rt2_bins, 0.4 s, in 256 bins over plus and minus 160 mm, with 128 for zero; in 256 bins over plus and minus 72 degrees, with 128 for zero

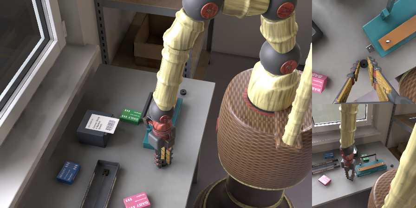R 390 171 774, -1 0 -100, -60 -80 1, 25. Camera 233 1126 2098, 13 -68 -72, -99 -17 -1

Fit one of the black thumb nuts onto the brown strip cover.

0 128 127 139 128 128 130 216
